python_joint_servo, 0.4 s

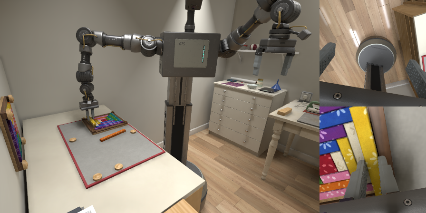R joints 33 103 -108 104 -15 -3 -124, 94 -656 73, 0 0 -100, 52 -86 1, 19. L joints 129 12 -127 79 -72 43 151, 589 183 469, 0 0 -100, 0 -100 0, 110. Torso joints 859. Base. Camera 1197 -325 562, -93 12 -35, 12 99 3
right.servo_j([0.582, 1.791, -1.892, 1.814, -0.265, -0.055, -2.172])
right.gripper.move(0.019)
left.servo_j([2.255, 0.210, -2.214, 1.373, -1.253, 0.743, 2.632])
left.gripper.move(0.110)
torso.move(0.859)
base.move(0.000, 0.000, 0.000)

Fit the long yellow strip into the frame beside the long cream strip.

right.servo_j([0.573, 1.744, -1.910, 1.769, -0.243, -0.041, -2.171])
right.gripper.move(0.000)
